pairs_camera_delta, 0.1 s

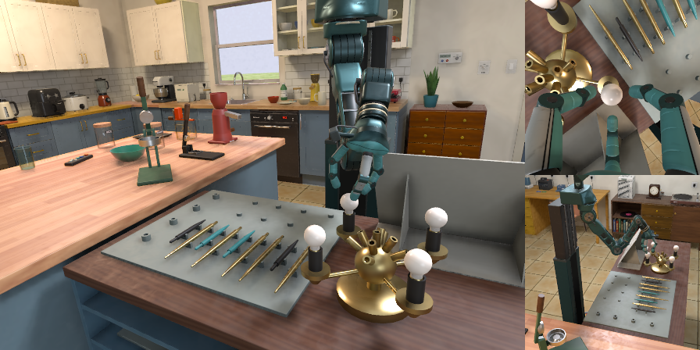R 204 30 769, -19 92 33, 10 -32 94, 57, tips 0 -37 152, 32 18 153, -32 18 153. Base. Camera 481, -6 -95 -31

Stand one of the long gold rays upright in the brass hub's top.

position x=-24 y=-14 z=+7 rotation rx=-1.2 ry=-7.3 rz=-3.3 grip=-23 thumb thumb_x=+0 thumb_y=+12 thumb_z=+0 index index_x=-11 index_y=-6 index_z=+0 middle middle_x=+11 middle_y=-6 middle_z=+0
